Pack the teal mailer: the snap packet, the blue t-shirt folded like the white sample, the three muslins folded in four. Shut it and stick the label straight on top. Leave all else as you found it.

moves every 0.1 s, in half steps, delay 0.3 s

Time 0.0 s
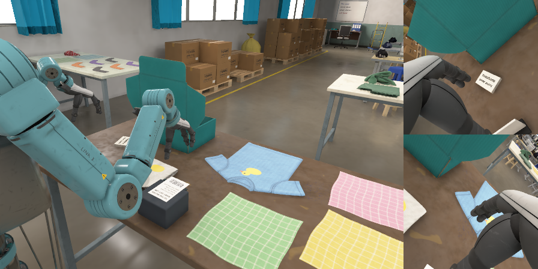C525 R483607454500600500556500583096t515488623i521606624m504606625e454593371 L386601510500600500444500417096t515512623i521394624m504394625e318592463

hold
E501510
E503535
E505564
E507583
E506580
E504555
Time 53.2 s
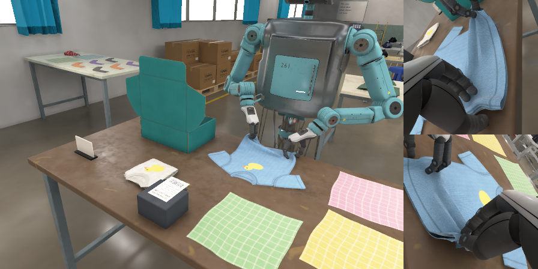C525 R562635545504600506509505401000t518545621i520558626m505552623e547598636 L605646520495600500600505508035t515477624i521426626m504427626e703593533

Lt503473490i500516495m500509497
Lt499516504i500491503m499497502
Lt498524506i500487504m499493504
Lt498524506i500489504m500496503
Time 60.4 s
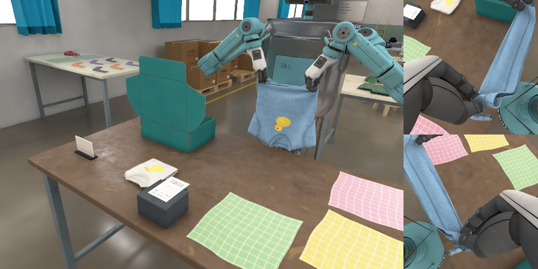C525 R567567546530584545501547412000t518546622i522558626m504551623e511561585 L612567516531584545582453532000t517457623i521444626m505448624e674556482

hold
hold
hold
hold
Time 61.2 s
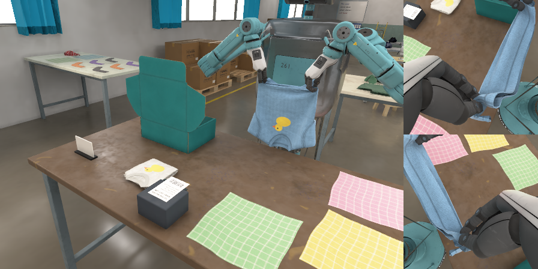C525 R567567546530584545501547412000t518546622i522558626m504551623e511561585 L612567516531584545582453532000t517457623i521444626m505448624e674556482

hold
hold
hold
hold
hold
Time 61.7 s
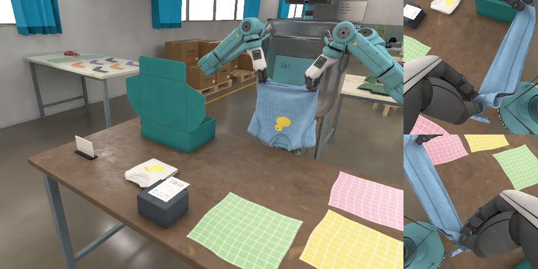C525 R567567546530584545501547412000t518546622i522558626m504551623e511561585 L612567516531584545582453532000t517457623i521444626m505448624e674556482

hold
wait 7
R494494492498500501500e494488499 L494496492498500501500
R490490485497500502500e489478498 L490490485e503482493
R488488482497500502500e489474498 L487488480497500502500e503474491
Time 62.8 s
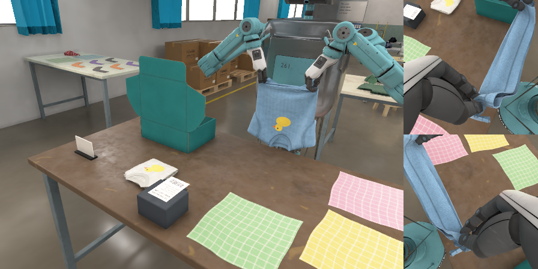C525 R567567546530584545501547412000t518546622i522558626m504551623e511561585 L612567516531584545582453532000t517457623i521444626m505448624e674556482

R487490480497500502500e487476499 L485490478495498503500e504476492
R483508475496502505500e486478507 L483508475495498503500e511482495
R480528470496506505500e484484516 L481528472494496502500e517486496
R478538467496506505500e483486518 L480538467492494503500e518488498
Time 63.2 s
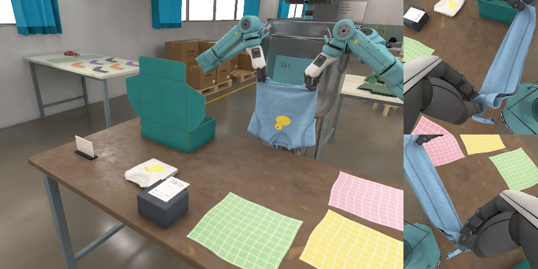C525 R565565543529585543501545411000t518546622i522558626m504551623e509558584 L610565513529585543583455533000t517457623i521444626m505448624e674553481

R476540468494506506500e485486517 L479538466492494503500e513490498
R478538467494506506500e487484513 L479538466491494501500e507498500
R478538467494506506500e491486511 L478538467491494501500
R478538467494506506500e497496507 L479540469494494502500
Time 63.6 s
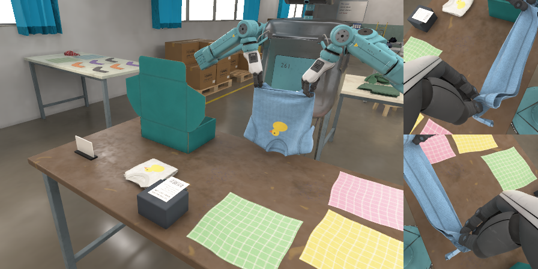C525 R561571537527587540496543410000t518546622i522558626m504551623e506554587 L606571507527588540582458538000t517457623i521444626m505448624e676550480

R477538470496506508500 L478538467494494502500
R479538469496506508500 L479538466492494503500
R479540469494506506500 L478538467492494503500
R478540467494506506500 L479538469492494503500
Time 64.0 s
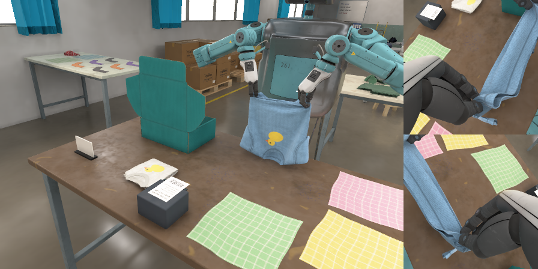C525 R556579529525590536490539409000t518546622i522558626m504551623e504552589 L601579499524590537581460544000t517457623i521444626m505448624e677551480

R478538467496506505500 L479540469491494501500
R479538469496506505500 L479538469491494501500
R479538469494506506500 L479538469492494503500
R479538469496506508500 L479538469492494503500
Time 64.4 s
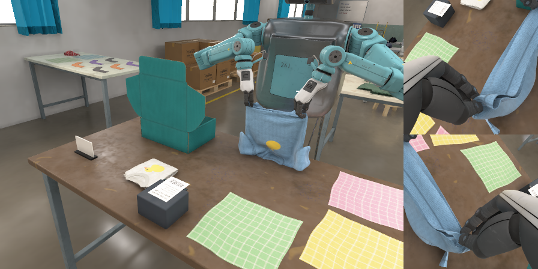C525 R551588522522592532485536408000t518546622i522558626m504551623e505554588 L596588492522592533579464549000t517457623i521444626m505448624e675554481

R478538467496506508500 L478538467492494503500
R478538467494506506500 L479538466492494503500
R479538469494506506500 L480538467492494503500
R479538469494506506500 L479538469492494503500
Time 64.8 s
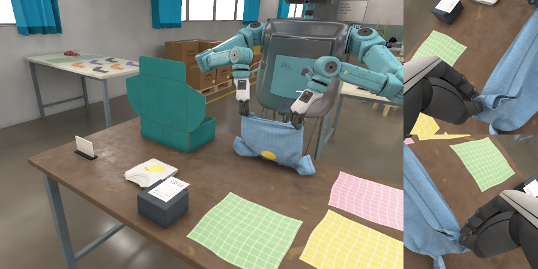C525 R546596515519594529479533408000t518546622i522558626m504551623e507557587 L591596485519594529578468554000t517457623i521444626m505448624e673557482

R477538470494508506500 L479538469492492503500
R477538470494508506500 L479538469492492503500
R479538469493508507500 L479538469492492503500
R479536469492508506500 L480536467492494503500
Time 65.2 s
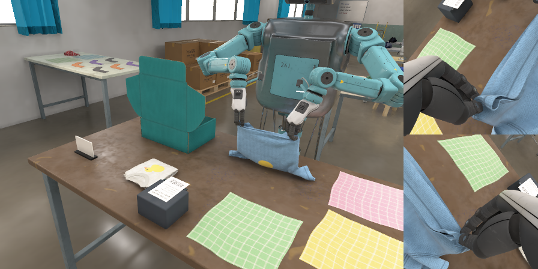C525 R542604508517595525474528408000t518546622i522558626m504551623e509560585 L586604478516596525576472559000t517457623i521444626m505448624e670560483

R479536469493506504500 L481536469491494504500
R479538469494506506500 L480538470491492504500
R480538470493508507500 L479538469492492503500
R480538470493508507500 L480536467492492503500
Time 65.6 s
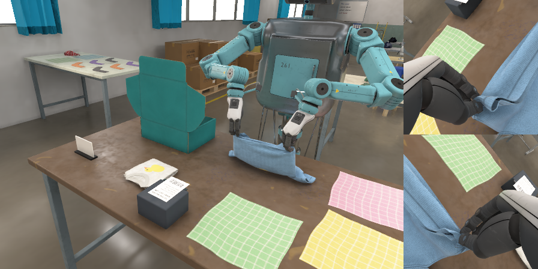C525 R537612501514597519468523408000t518546622i522558626m504551623e512563583 L582612471513597521573476564000t517457623i521444626m505448624e666563485

R479536469493508504500 L479536469493492504500
R479536469493508504500 L479538469492492506500
R479536469494508506500 L479538469491494504500
R477538470493506507500 L480536470492494503500
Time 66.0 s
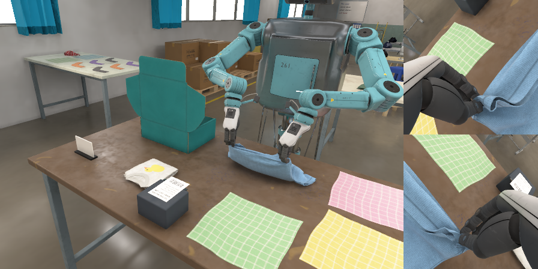C525 R532621494511598515462518409000t518546622i522558626m504551623e516565581 L577620464510598516569482570000t517457623i521444626m505448624e662566487

R479538469493506507500 L480536467492492503500
R480538470494508506500 L480538467491492504500
R479536469494508506500 L479538469491492504500
R479538469493508507500 L479538469492492503500
